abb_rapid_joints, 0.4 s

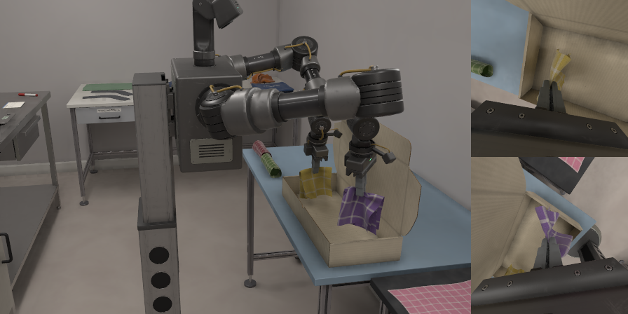R joints 109 40 -111 124 -68 2 38, 465 -236 227, 11 10 -99, -69 -70 -15, 3. L joints 104 8 -125 110 -70 1 9, 469 167 139, 6 26 -96, 2 -97 -26, 3. Torso joints 790. Base. Camera -90 -1396 776, 15 93 -34, 99 -16 -1
T_ROB_R: MoveAbsJ [109.1,40.2,-111.0,124.3,-68.4,1.9,37.6], vmax, fine, tool0;
T_ROB_R: g_MoveTo 2.6;
T_ROB_L: MoveAbsJ [103.6,7.7,-124.8,109.8,-70.3,0.8,8.9], vmax, fine, tool0;
T_ROB_L: g_MoveTo 2.9;
Set_torso [789.6];
Set_base [0.0,0.0,0.0];

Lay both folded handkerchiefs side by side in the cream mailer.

T_ROB_R: MoveAbsJ [109.2,40.2,-110.9,124.4,-68.4,2.1,37.6], vmax, fine, tool0;
T_ROB_R: g_MoveTo 4.0;
T_ROB_L: MoveAbsJ [101.0,0.5,-128.0,104.4,-73.0,2.2,10.8], vmax, fine, tool0;
T_ROB_L: g_MoveTo 4.4;
Set_torso [788.5];
